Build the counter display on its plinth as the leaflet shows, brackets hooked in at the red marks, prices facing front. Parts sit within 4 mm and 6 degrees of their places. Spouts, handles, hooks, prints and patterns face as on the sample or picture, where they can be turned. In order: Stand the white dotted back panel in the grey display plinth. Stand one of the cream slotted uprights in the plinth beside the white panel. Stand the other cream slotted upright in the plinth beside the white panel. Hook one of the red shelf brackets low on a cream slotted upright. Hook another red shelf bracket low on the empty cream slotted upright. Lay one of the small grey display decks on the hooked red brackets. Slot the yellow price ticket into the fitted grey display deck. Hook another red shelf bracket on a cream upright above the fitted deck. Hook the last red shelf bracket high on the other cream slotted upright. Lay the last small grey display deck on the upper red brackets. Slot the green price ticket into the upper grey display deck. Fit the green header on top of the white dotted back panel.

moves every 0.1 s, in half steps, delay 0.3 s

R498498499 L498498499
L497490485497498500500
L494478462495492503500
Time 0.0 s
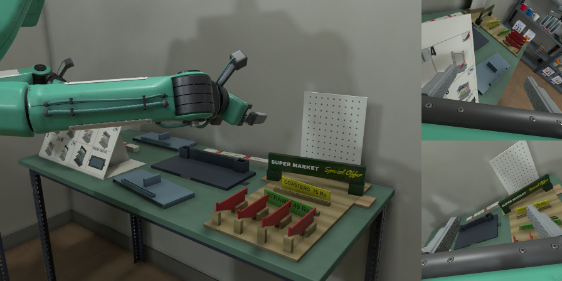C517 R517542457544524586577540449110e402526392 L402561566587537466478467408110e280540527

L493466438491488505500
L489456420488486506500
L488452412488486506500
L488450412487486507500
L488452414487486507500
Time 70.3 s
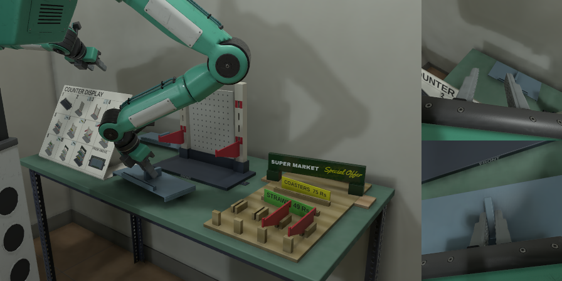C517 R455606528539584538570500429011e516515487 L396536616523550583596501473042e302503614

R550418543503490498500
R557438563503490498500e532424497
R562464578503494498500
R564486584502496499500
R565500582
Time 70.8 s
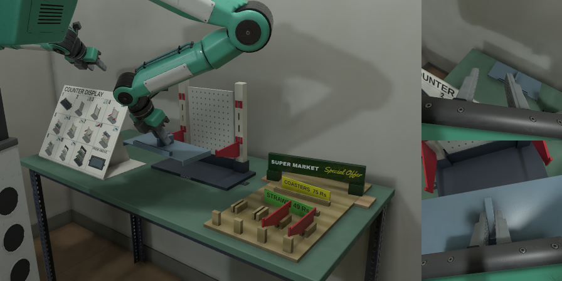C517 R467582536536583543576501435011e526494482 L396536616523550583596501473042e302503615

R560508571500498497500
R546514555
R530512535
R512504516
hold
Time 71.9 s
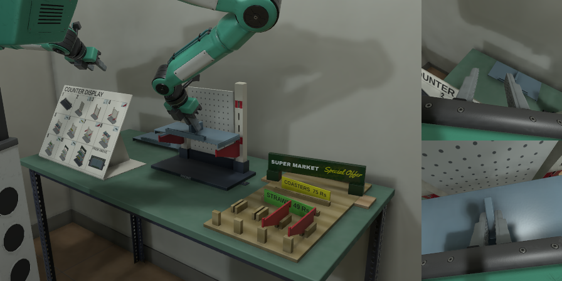C517 R487583560536582545578500437011e529488485 L396536616523550583596501473042e302503614

R503506505498498501500
R503504505
R503504505
R503506505
R502506503
R501506502
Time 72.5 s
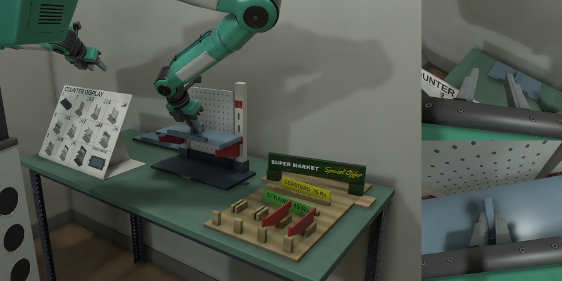C517 R488584561535582545578500438011e529488486 L396536616523550583596501473042e302503614

R500508500
R499510498
R499510498
R498508501
R497506500
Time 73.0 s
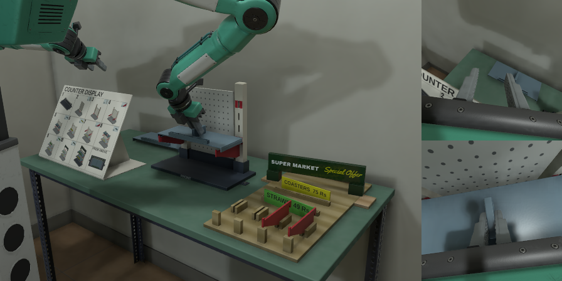C517 R489587562535582545578500438011e528490487 L396536616523550583596501473042e302503614

R496504498
hold
R496500498
hold
hold
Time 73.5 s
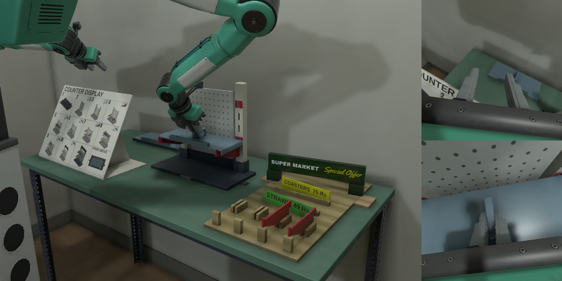C517 R489589562536582545578500438011e528491487 L396536616523550583596501473042e302503614

R497500500498498501519
hold
hold
hold
R495482493500502500500
R491458487500504500500
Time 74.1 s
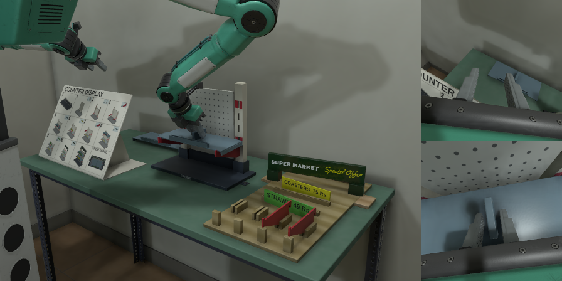C517 R489589562535582545579500438030e528491487 L396536616523550583596501473042e302503614

R498448480501514502500
R512460472501528502500
R527478466500536503500
R541488461500540503500
R551494457500542503496
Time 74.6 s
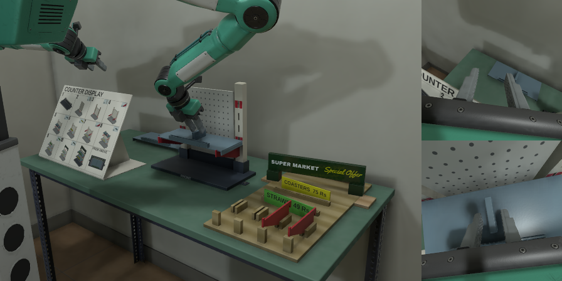C517 R489582559538582542574501433030e529487484 L396536616523550583596501473042e302503614

R555500454501542502500
R561504452500540500500
R565508450500540500500
R569510449500540503500
R571514445500540503500
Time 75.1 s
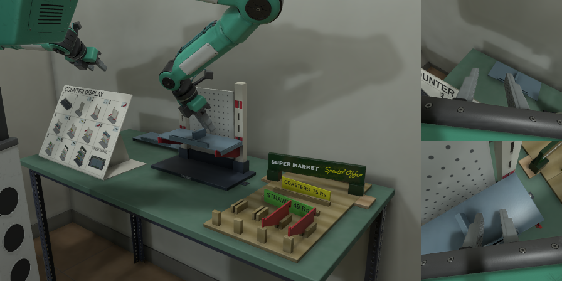C517 R503581548549584525543502410026e530482479 L396536616523550583596501473042e302503614

R576516444500542500500
R576518444500542500500
R578520445500540503500
R580522444500540503500
R582524442500540500500
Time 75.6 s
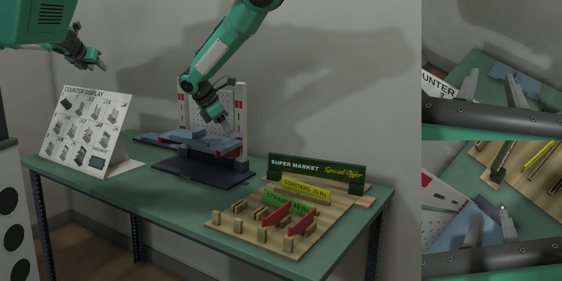C517 R520585536553584507511502401026e530476473 L396536616523550583596501473042e302503614

R582524442500540500500
R580526444500540503500
R578526445500540503500
R577528446500540503500e501504509
R575528447500540503500e501508512
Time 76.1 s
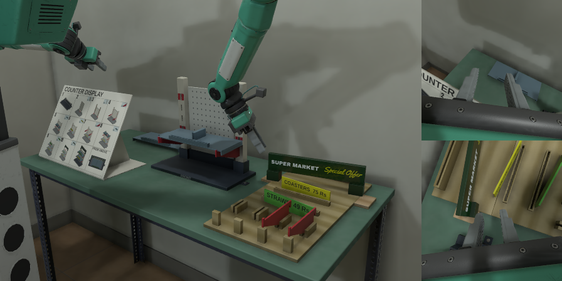C517 R542592521551585488474502403026e530472470 L396536616523550583596501473042e302503614

R571526452500540503500e500514514
R564526452500540503500
R551522462501534502500
R532518473501528502500
R516512484498518501500
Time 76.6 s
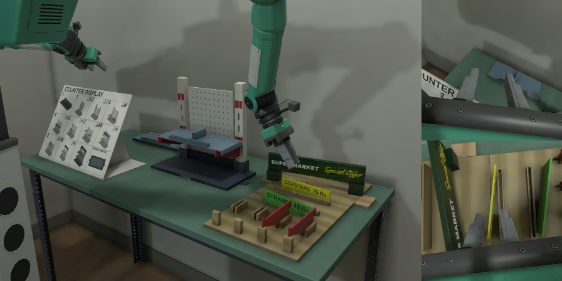C517 R564601507539587469438499421026e530475472 L396536616523550583596501473042e302503614

hold
hold
R498496501502500499500
hold
hold
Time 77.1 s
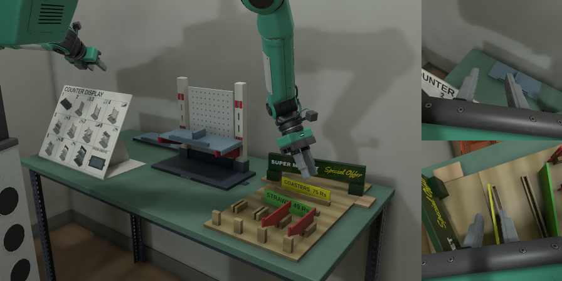C517 R569604503533587463428498431026e530478474 L396536616523550583596501473042e302503614

R503520493
R505540489
R504546488
R505536489
R501520492
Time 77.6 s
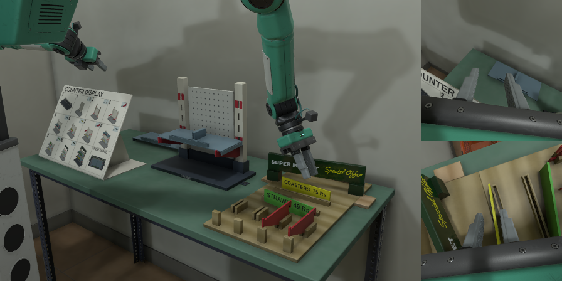C517 R569607503533587464428499431026e530481476 L396536616523550583596501473042e302503614

hold
hold
R499496498500500500474
hold
hold
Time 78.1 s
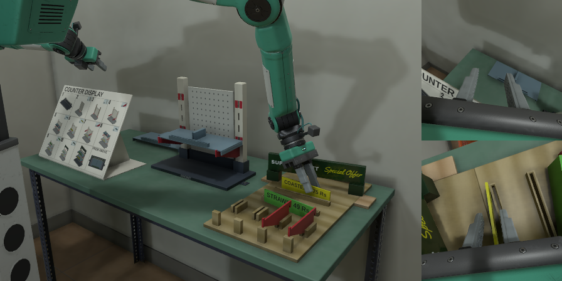C517 R570613501533587464428499431026e529485477 L396536616523550583596501473042e302503614

hold
R496492501
R488468504
R476442507502498499500
R450426516502496499500
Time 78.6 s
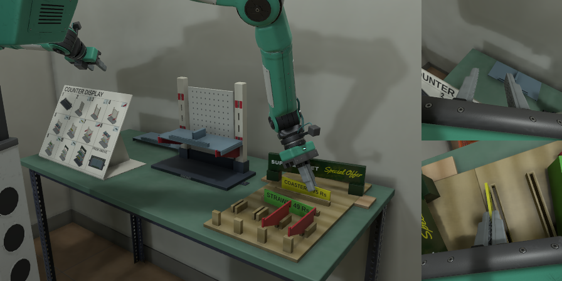C517 R570613501533587464428499431003e529485477 L396536616523550583596501473042e302503614

R424424524502496499500
R410426529502494499500
R406428530500494500500
R407430531500494500500
R405434532502494499500
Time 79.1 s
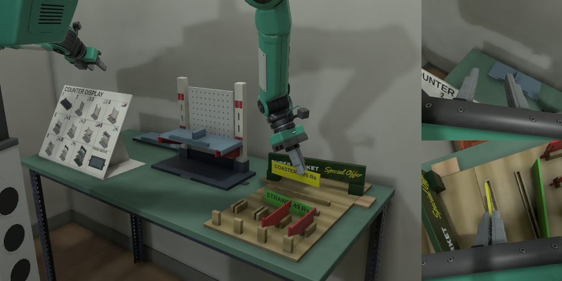C517 R559598505535587466430500429003e530472470 L396536616523550583596501473042e302503614

R402440535502494499500
R401448540502494499500
R400458549
R398470553500496500500
R398482560500496500500e504550554
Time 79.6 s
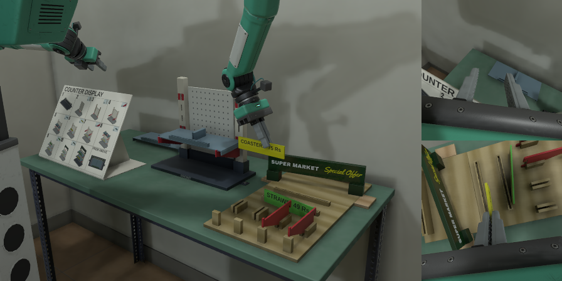C517 R535581514538587469434502425003e530466467 L396536616523550583596501473042e302503614

R400492563500496500500
R402498569
R401504567500498500500
R405508567
R410512563499498498500
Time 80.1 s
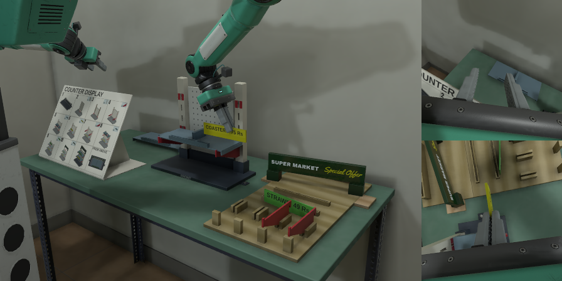C517 R509575529540587471437503422003e531479480 L396536616523550583596501473042e302503615

R428514553
R444514539
R471508521
R487502506
hold
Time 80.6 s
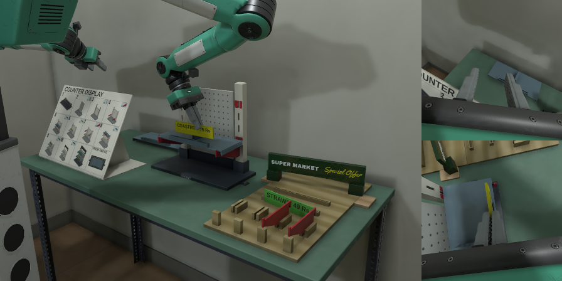C517 R487579546541586471438502421003e525497499 L396536616523550583596501473042e302503615

hold
hold
R499502498
R499506498503500500500
R498510497
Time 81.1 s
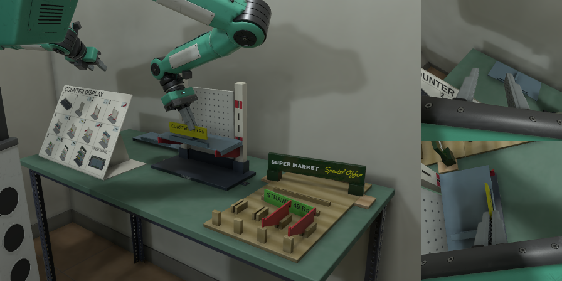C517 R485579547541587471438502421003e525498501 L396536616523550583596501473042e302503615

R499510496502500499500
R498510497
R499510498
R497510500
R496510498
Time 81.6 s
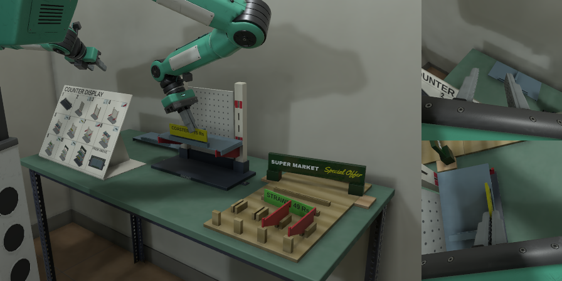C517 R486582546541587472438504421003e524499500 L396536616523550583596501473042e302503615

R495510496
R498510497
R499508498
R499506498
hold
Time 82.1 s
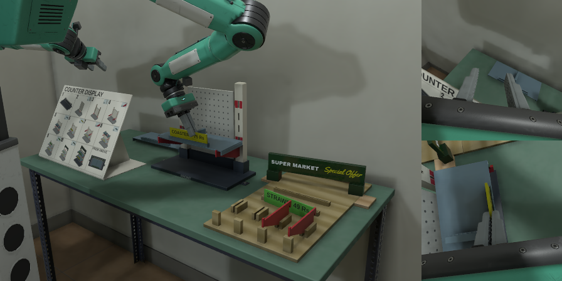C517 R485585546541587472438504421003e524500500 L396536616523550583596501473042e302503615

hold
R500498500
hold
hold
hold
R499500498502500499520
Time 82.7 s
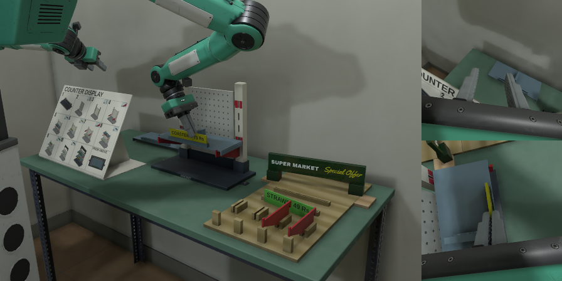C517 R485585546541587472438504421003e524500500 L396536616523550583596501473042e302503614

hold
R499498498500500500500
hold
hold
hold
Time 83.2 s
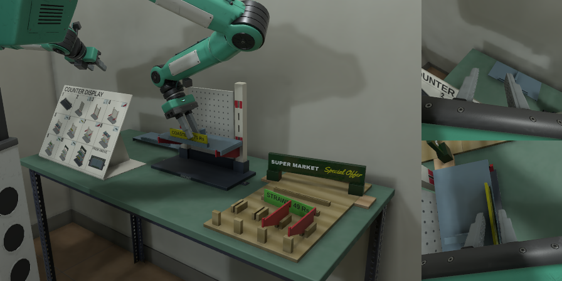C517 R485585546541587472438504421023e524500500 L396536616523550583596501473042e302503615

R496500498
R496502498498500501478
R497502500
hold
hold
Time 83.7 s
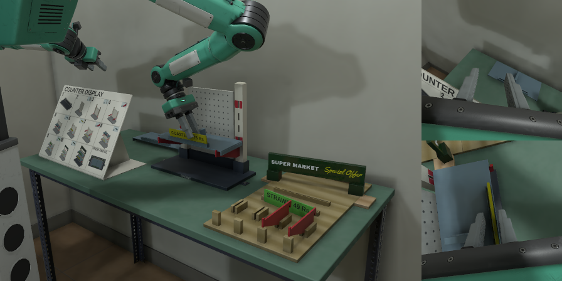C517 R485585546540587472438503421012e524500500 L396536616523550583596501473042e302503615

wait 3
R499494498
R498494497
R495496496
R495500496
R496506498
R498508497
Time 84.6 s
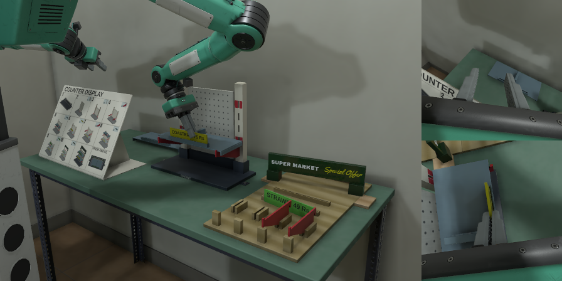C517 R485585546540587471438503421003e524500500 L396536616523550583596501473042e302503615

hold
hold
R499498498500500500500
hold
hold
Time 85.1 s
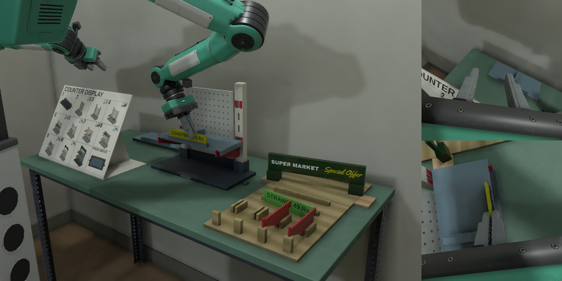C517 R485586546540587472438503421003e523500500 L395536616523550583596501473042e302503614

hold
R497498500500500500520
hold
hold
R499498498
hold
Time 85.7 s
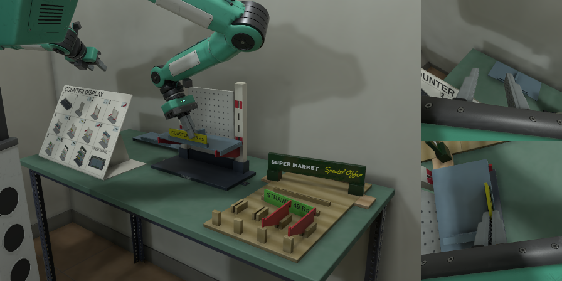C517 R485586546540587472438503421018e523500500 L396536616523550583596501473042e302503615

hold
R497496500
R496480498502496499500
R496464491502488499500
R512460465502478496500
R533466435504470495500
R547476413504464495500
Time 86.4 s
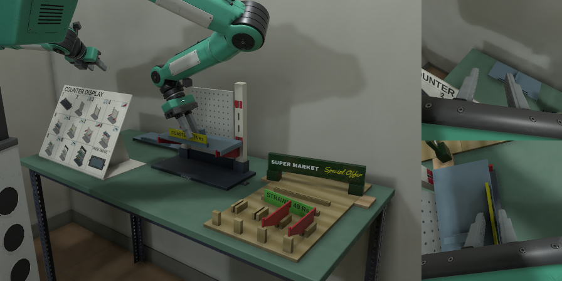C517 R485582545542587474441504419023e524499499 L396536616523550583596501473042e302503615

R552486407503462493504
R555496408503464493500
R554502410501464494500
R554506410501464494500
R553510412499462496500
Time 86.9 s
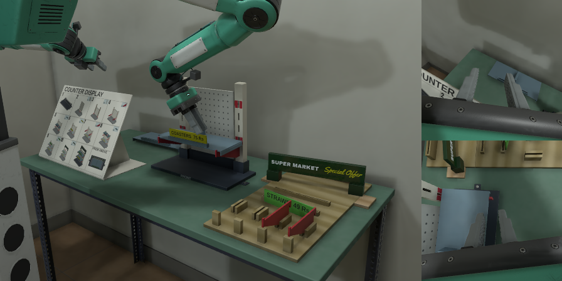C517 R497577525551585491468509406027e530482479 L396536615523550583596501473042e302503614

R555516412499462496500
R555518412499462496500
R554520413499464496500
R554522413498464497500
R555524415498462497500
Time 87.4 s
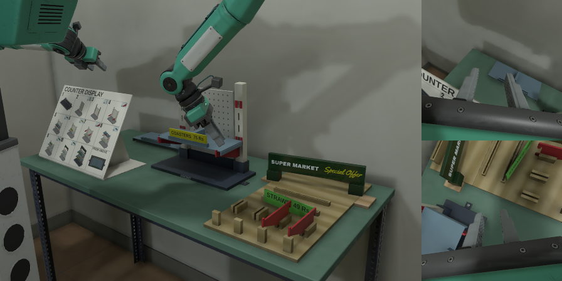C517 R510581505555583507498509400027e529463462 L396536616523550583596501473042e302503615

R555526415498462497500
R555526415498464497500
R555526415496464498500
R553528416496464498500
R553528416494464499500
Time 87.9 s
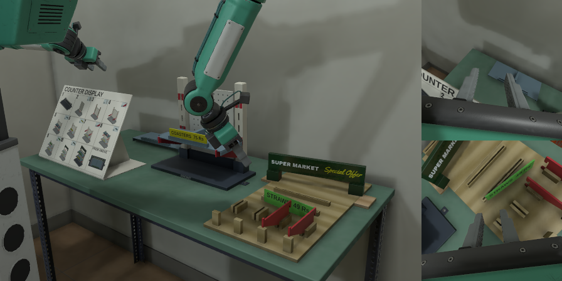C517 R525588483552582524532507405027e528455458 L396536616523550583596501473042e302503615

R553528416494464499500
R553528416494464499500
R550528418494466499500
R547524425494468499500
R536520443494472499500
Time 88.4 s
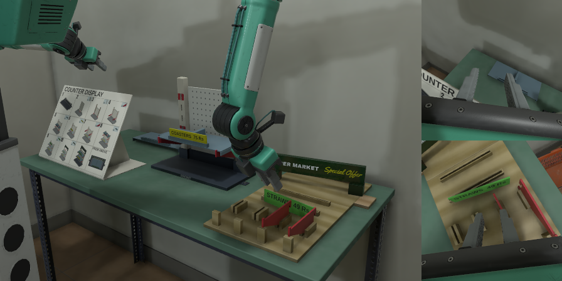C517 R540595461543583536560504420027e529460459 L396536616523550583596501473042e302503615

R523514464496478498500
R510508483
hold
R497498500500500500500
hold
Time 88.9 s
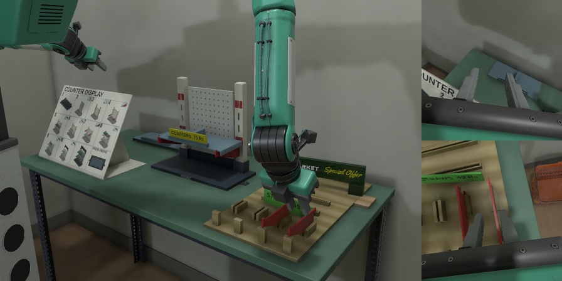C517 R550601446534584543578501438027e528469460 L396536616523550583596501473042e302503615

hold
R503524508
R508550514e496552515
R510558518
R512544516
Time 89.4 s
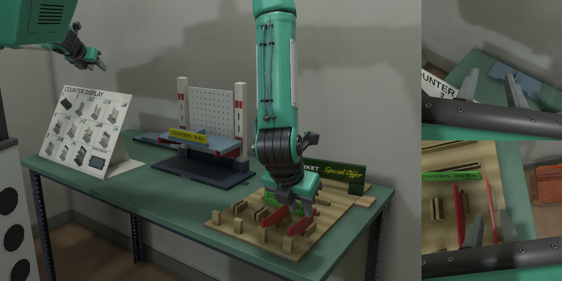C517 R550602446533584543578500438027e528471460 L396536616523550583596501473042e302503615

R505524507
hold
hold
R496498498499500498474
hold
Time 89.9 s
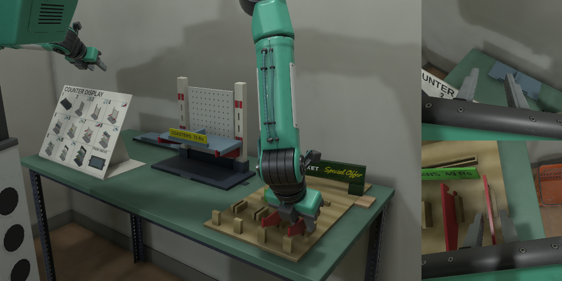C517 R552613450533584543578501438027e527481462 L396536616523550583596501473042e302503614

hold
hold
R497492500
R494468499
R487442502
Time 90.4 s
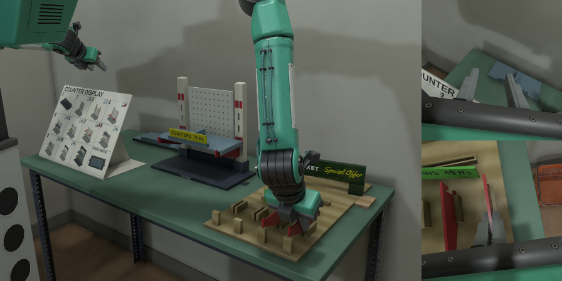C517 R552613449534584542578500438003e527481462 L396536616523550583596501473042e302503614

R469424519
R450420540503500500500
R448426561
R452438578
R457448589
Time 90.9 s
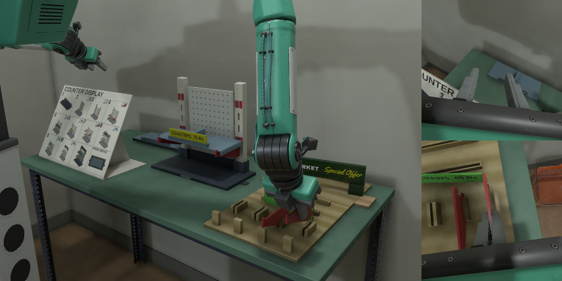C517 R548602452534584542578499438003e529464459 L396536616523550583596501473042e302503614

R461454594502500499500
R460458596
R460460596
R459462598503498500500e492474489
R460464596e493484490
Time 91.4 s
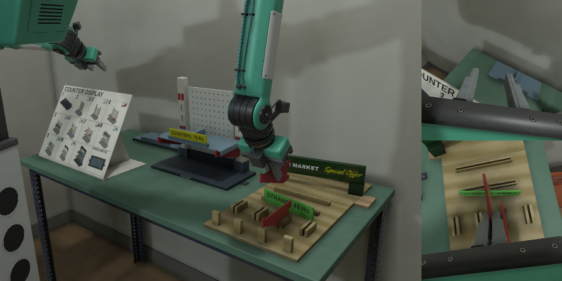C517 R537587473535584542578499437003e527447456 L396536616523550583596501473042e302503614

R459466598e497492495
R459466595502500499500
R457466596
R456466597
R453466597
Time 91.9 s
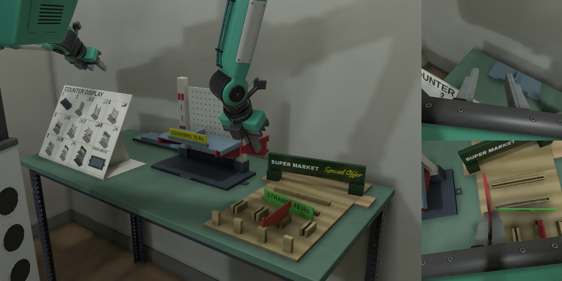C517 R527578499534583543578500438003e526443454 L396536616523550583596501473042e302503614

R454466594
R454466591
R455468585
R465474571
R474482553
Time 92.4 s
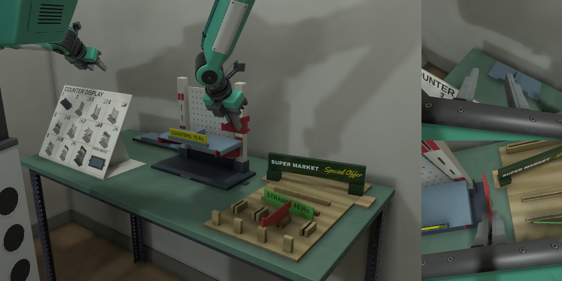C517 R516570524535583544578500438003e527448457 L396536616523550583596501473042e302503614

R485488528
R494494509
hold
hold
hold
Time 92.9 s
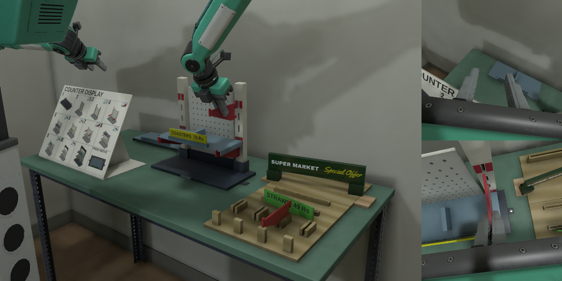C517 R510565538535583544578500438003e529454460 L396536616523550583596501473042e302503614

R501498502
R505498507502500499500
R506498508
R506498508
R506496508
R506496508
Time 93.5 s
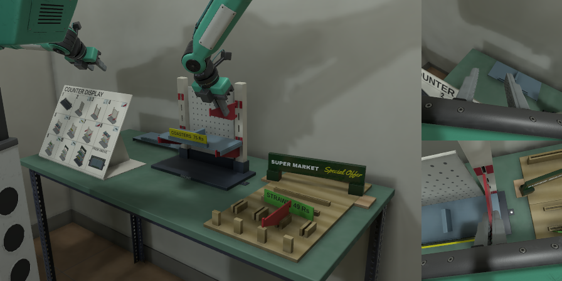C517 R511565539535583544578500438003e529454460 L396536616523550583596501473042e302503614

R505498507
R505498507
R505496507
R505496507
R501502504497500502500
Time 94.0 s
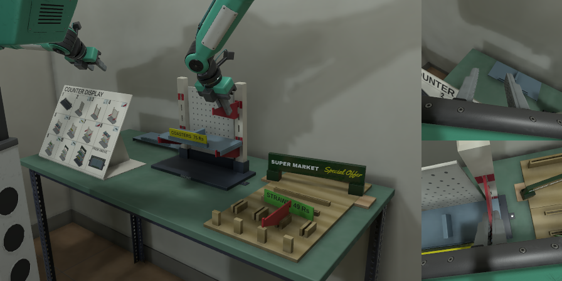C517 R513565542535583544578500438003e529455460 L396536616523550583596501473042e302503614

R498508501496500505500
R497510500496500505500
R499510498498500501500
R499510498
R498506497503500498500
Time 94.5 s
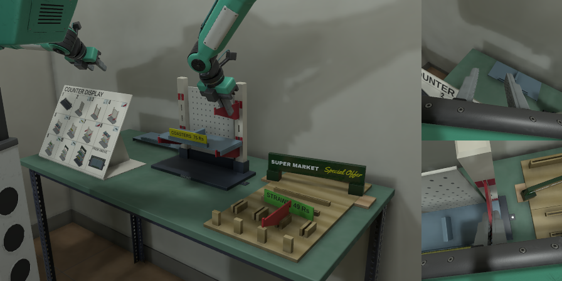C517 R514567543533584543578501438003e529456461 L396536616523550583596501473042e302503614

R495504496503500498500
R496502498503500498500
hold
hold
hold
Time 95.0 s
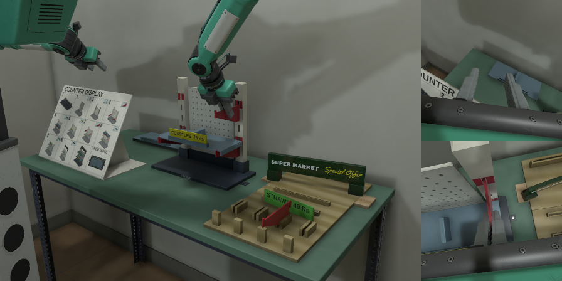C517 R514568543535582545578501438003e529457461 L395536616523550583596501473042e302503614

R495500496
R495500496498500501519
hold
hold
hold
R497492495
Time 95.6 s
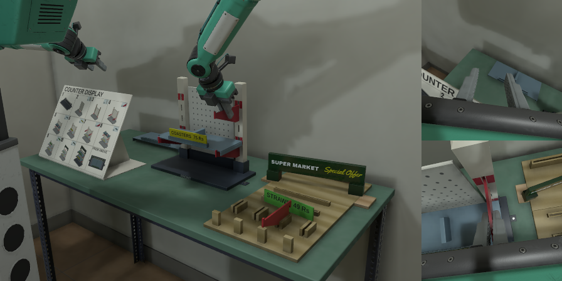C517 R513569543535582545578501438022e529457461 L396536616523550583596501473042e302503614

R492468489
R488444476
R494440446
R502458413e474414460
R512488396e474428462
